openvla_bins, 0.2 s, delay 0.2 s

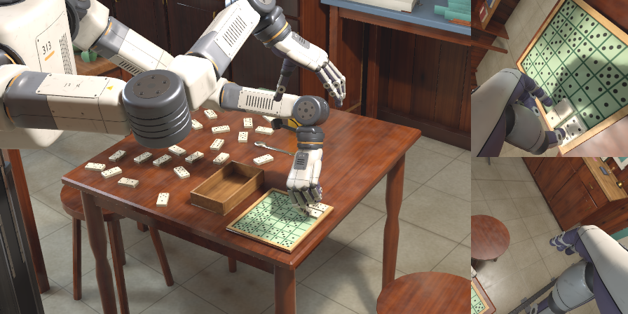R 142 -119 1430, 5 87 49, 99 2 -14, 96, tips 15 -12 123, 21 106 124, 4 106 125, -13 107 122, -28 104 102. L 177 111 1709, 38 79 49, 56 -62 56, 21, tips 15 -23 125, 15 -74 125, 6 -44 72, -10 -42 61, -21 -40 58. Base. Camera 983, -5 -87 -49

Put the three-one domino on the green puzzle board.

128 128 128 128 128 128 255 128 128 128 128 128 128 128 128 128 128 128 128 128 128 128 116 110 148 127 123 132 100 128 137 128 128 118 128 128 128 128 128 128 129 128 128 128 128 128 128
